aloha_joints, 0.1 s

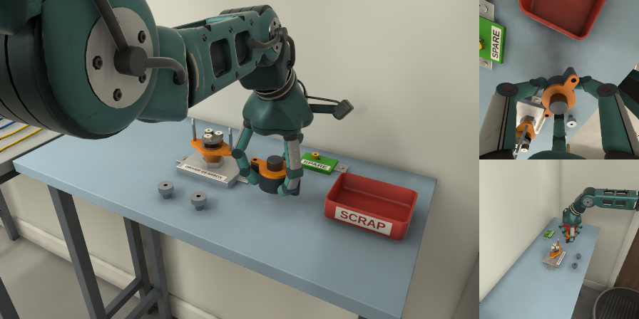R joints -15 8 79 -10 -47 -164, 477 96 47, 0 0 -100, -100 -7 0, 44, tips 0 -31 152, 25 15 152, -26 15 152. Torso joints 830. Base. Camera 54 -204 393, 64 56 -52, 66 -76 -1
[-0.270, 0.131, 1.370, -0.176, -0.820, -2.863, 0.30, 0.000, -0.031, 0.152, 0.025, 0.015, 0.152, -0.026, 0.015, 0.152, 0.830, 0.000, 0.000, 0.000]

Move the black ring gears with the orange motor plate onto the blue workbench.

[-0.275, 0.148, 1.266, -0.206, -0.737, -2.819, 0.20, 0.000, -0.016, 0.147, 0.008, 0.002, 0.144, -0.008, 0.003, 0.144, 0.830, 0.000, 0.000, 0.000]
